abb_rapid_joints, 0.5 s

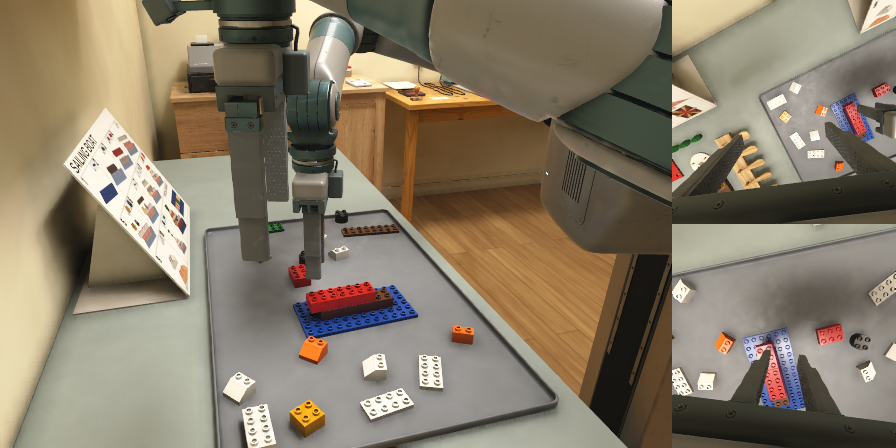R joints 109 2 -110 93 -71 71 86, 547 97 892, 0 0 -100, -3 -100 0, 43. L joints 119 53 -96 97 109 -105 46, 573 350 1092, 0 0 -100, 0 -100 0, 128. Torso joints 607. Camera 487 804 1295, 3 -91 -42, -100 -4 0
T_ROB_R: MoveAbsJ [108.9,1.9,-109.5,92.6,-71.1,71.2,86.2], vmax, fine, tool0;
T_ROB_R: g_MoveTo 42.7;
T_ROB_L: MoveAbsJ [118.7,52.6,-95.6,97.3,109.4,-104.7,46.3], vmax, fine, tool0;
T_ROB_L: g_MoveTo 128.0;
Set_torso [606.9];

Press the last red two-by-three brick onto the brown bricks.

T_ROB_R: MoveAbsJ [111.8,7.2,-116.9,95.0,-68.6,65.6,125.5], vmax, fine, tool0;
